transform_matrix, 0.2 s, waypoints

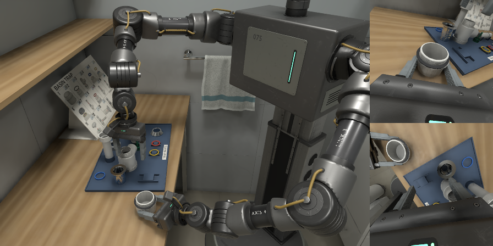R 557 -204 135, 6 7 -100, 62 -78 -1, 84. L 578 -58 21, 38 -87 -32, -92 -40 0, 65. Base. Camera 815 502 729, -48 -69 -54, -81 58 -2
right matrix: 0.779 0.625 0.062 0.557 0.621 -0.781 0.067 -0.204 0.090 -0.014 -0.996 0.135; gripper: 0.084
left matrix: 0.130 -0.917 0.378 0.578 -0.296 -0.400 -0.867 -0.058 0.946 0.001 -0.323 0.021; gripper: 0.065
base: 0.000 0.000 0.000

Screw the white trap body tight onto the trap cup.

right matrix: 0.828 0.561 0.024 0.549 0.560 -0.828 0.035 -0.263 0.039 -0.016 -0.999 0.140
left matrix: 0.131 -0.916 0.379 0.578 -0.297 -0.401 -0.867 -0.059 0.946 0.002 -0.324 0.021; gripper: 0.055
